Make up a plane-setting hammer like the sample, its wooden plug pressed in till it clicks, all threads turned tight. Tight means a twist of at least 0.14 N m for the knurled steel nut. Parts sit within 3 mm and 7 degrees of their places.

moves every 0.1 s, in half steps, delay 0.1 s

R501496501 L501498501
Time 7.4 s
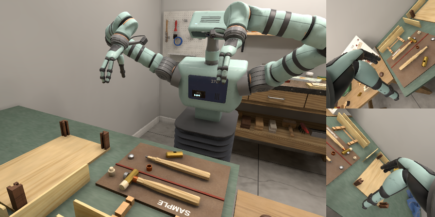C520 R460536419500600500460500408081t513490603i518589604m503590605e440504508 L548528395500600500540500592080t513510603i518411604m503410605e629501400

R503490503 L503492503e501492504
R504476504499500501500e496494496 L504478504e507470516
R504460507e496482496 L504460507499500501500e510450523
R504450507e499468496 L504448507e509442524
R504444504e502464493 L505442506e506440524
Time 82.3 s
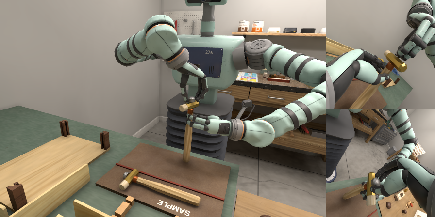C520 R524543386503600502598496518020t512522605i520555605m506553605e467517438 L525559385423500564564512576010t515471605i519447605m505449605e634529393

R498496504497600500500t502514496i499496499m499496498
R500496506497602500500t502513497i499496499m500496499
R503496506499604499500i500496499
R503496506499604499500i500495499e481452515
R504496504497602500500t504512497m500497499
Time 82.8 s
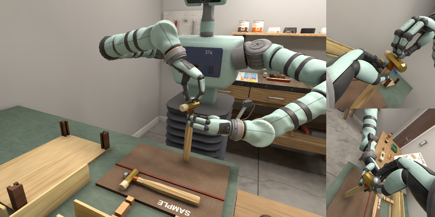C520 R524543386501600498572498430013t510527604i520553605m505551604e450513448 L525559385423500564564512576010t515471605i519448605m505450605e635529393

R503498503497602500500t505511497
R503498503497604500500t505510497i499496499
R503496503499604501500t505508498i499497499m500497499
R501496501498604504500m500498499
R501498501498606504500t505507498i499497499e613412477
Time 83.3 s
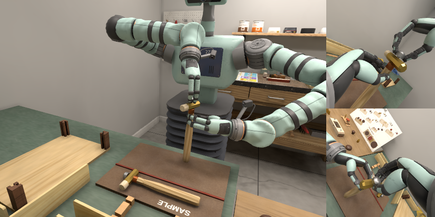C520 R524543386499600497482497402013t510527604i520554605m505551604e459495445 L525559385423500564564512576009t515471605i519448605m505450605e634529393

R501496501498604504500
R499496501498598504500
R499494501497560503500t504510497i499496499m500497499
R499494501497522503500t504511497i499495499
Rt504512497i499494499m500496499
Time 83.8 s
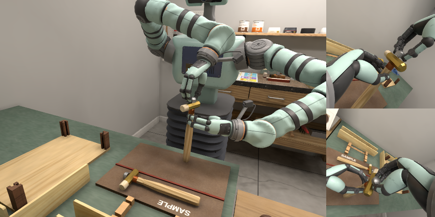C520 R525543386495600498419495441013t511527604i519554605m505551604e486478441 L526559385423500564564512576009t515471605i519447605m505449605e634529393

hold
Rt503508498i500495499m500496499
R500496503500494500500t501503499i500498499m500499499
R501496501500482500500t500499500i500501500m500501500
R499496501501448499500t500499500i500502500m500502500
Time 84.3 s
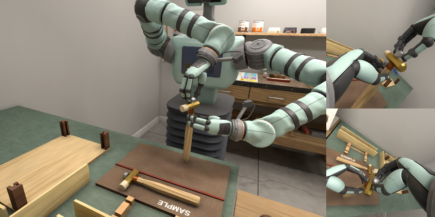C520 R524543386495600498421494439014t511526604i520554605m505551604e486477441 L525559385423500564564512576009t515471605i519447605m505450605e634529393

R497496503501412499500t500498500i500502500m500502500
R496496504501398499500t500498500i500503500m500503500
R496498504501396499500t500497500i500504500m500504500
R499498501500394497500t500497500i500502500
R500498500500394497500
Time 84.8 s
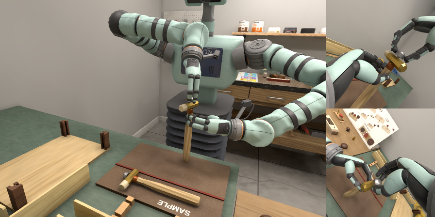C520 R524543386498600497494496400022t511523604i520559605m505556605e462490444 L525559386423501564564512576010t515471605i519447605m505450605e634529393

R499498501501394499500t501498500m500502500e443584523
R499498501501394499500t501498500
R499498501502394496500t501498500m500502500
R499498501502396496500i500501500
R499498501503394497500
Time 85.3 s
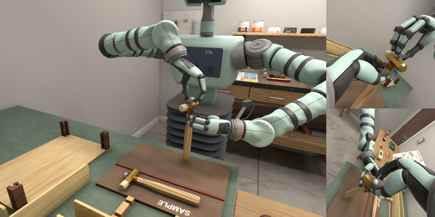C520 R524543386502600498581497442026t512520604i520559605m505559605e450510448 L525559385423500564564512576010t515471605i519447605m505450605e634529393

R501496501503394497500
R504496502503394497500
R503498503503402497500t501500500
R503498503501438499500
R501496504500478500500
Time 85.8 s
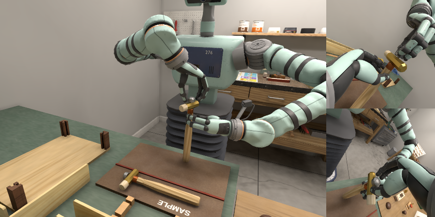C520 R524543386504600503595495531028t512519604i520560605m505559605e467515439 L525559385423500564564512576010t515471605i519447605m505450605e634529393

hold
hold
Rt500502500i500497500m500498500
R501498504501502501500t500504500i500495500m500496500
R503498503501504501500
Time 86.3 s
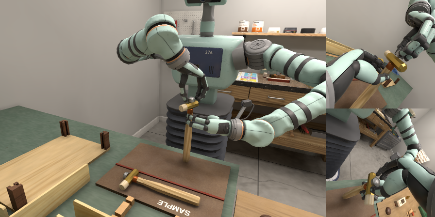C520 R524543386504600503594495535026t513520604i520558605m505559605e470514437 L525559385423500564564512576010t515471605i519447605m505450605e634529393

R500498503500506500500t500503500i500495500m500496500
R498498504499512499500t500499500i500499500m500501500
R498498504499522501500t500504499i500499499m500500499
R498498504499554501500t501509498i500497499m500498499
R498498504499588501500t501513497i499495499m500495499
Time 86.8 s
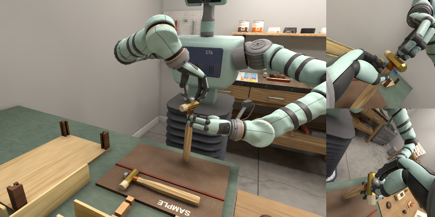C520 R524543386503600502598497519020t512522604i520554605m505556604e467515439 L525559385423500564564512576010t515471605i519448605m505450605e634529393

R498496504497602500500i499496499m500496499
R500496506497602500500t502512497i499495499m500496499
R501498504499602499500i499494498m500496499
R501498504499602499500t504511497e482446516
R501496504497604500500t504512497
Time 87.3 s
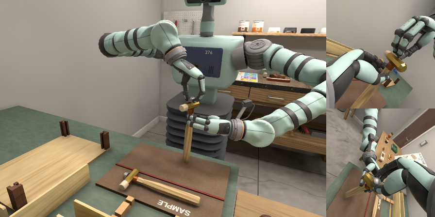C520 R524543386501600498572498431014t510525604i519552605m505552604e450510448 L525559385423500564564512576010t515471605i519448605m505450605e635529393

R503496503497604500500
R503498503499604501500
R501498501497604503500
R501496501497604503500
R500496500498604504500
